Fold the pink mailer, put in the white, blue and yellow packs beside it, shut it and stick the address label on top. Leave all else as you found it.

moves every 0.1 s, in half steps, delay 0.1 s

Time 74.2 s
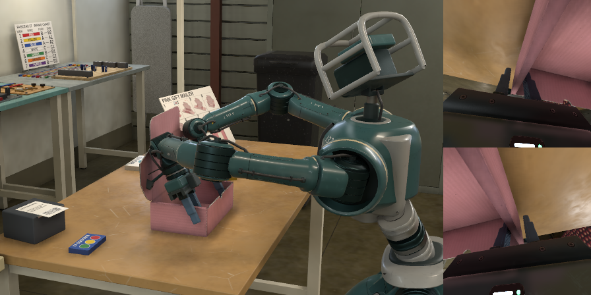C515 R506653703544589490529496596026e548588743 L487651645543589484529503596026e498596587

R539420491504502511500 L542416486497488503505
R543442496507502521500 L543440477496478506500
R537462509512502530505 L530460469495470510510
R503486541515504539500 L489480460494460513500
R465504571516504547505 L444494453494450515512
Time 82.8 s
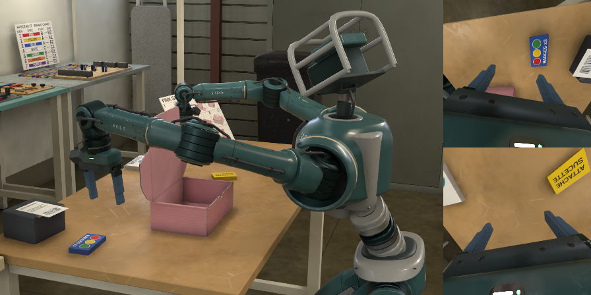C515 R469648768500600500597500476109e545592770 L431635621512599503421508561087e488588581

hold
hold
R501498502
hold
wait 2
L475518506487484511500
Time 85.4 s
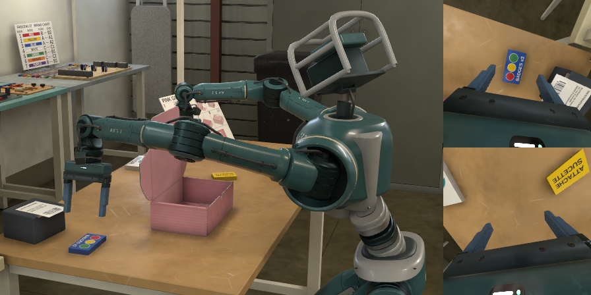C515 R470648768500600500597500476109e545591770 L415646625492597475404499527087e483592598

L506592500e494530494
L503564501e494524500
L502542499
L499524498
L500510500
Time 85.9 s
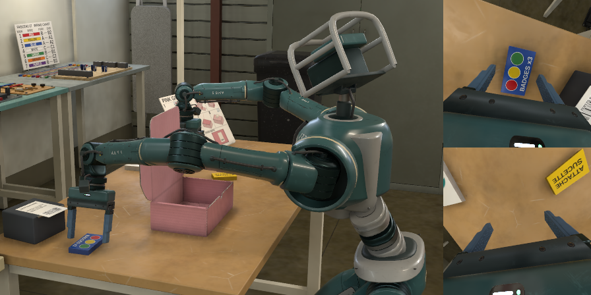C515 R470648768500600500597500476109e545592770 L417665625493597475404500527087e482598597

hold
hold
L500500500500500500460
L500500500500500500460
L500500500500500500460
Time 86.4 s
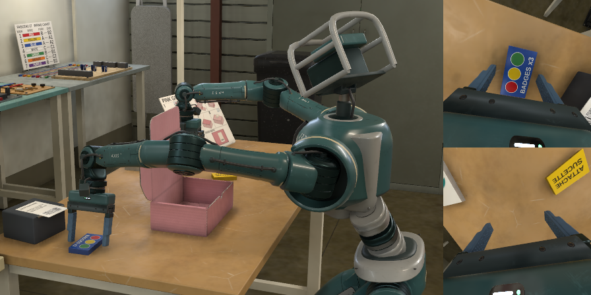C515 R470648768500600500597500476109e545592770 L417665625493597475404500527076e481598597

L500500500500500500460
L500500500500500500460
L500500500500500500460
L500500500500500500490
L500500500500500500490
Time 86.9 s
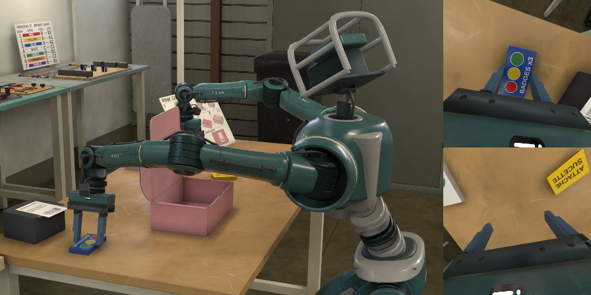C515 R470648768500600500597500476109e545592770 L417665625493597475404500527053e481598597

L500500500500500500490
L500500500500500500490
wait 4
R514502535497520511500 L500454500
R529504573495540523489 L498408501
R539504590494548527500e592502560 L500384506
R538504587494548527485 L500396513
R535502585494548527500 L499426511
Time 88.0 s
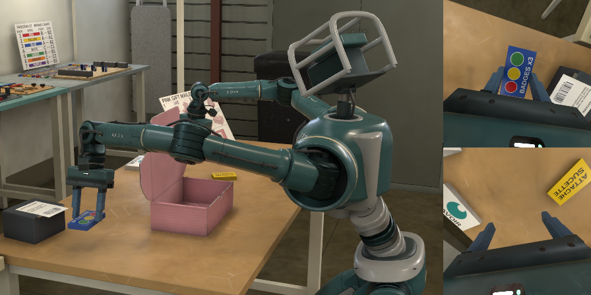C515 R477649785481598500583516446090e562593782 L416644626492597476404499527053e483590599

R536502589494548527491 L499458509
R537504591496548527500 L499482504
R536504589496548527491
R536502589494548527500 L500500500
R538502588494548527486
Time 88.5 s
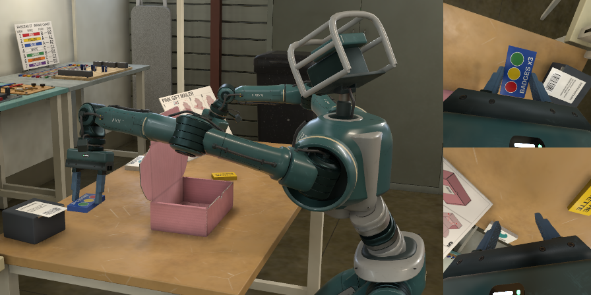C515 R486650809459591510544529415072e583599790 L416638627493597475404500527053e484588601

R538502587496546527500e562518509
R532502576498540524500e548512505
R520500546498524513500
hold
hold
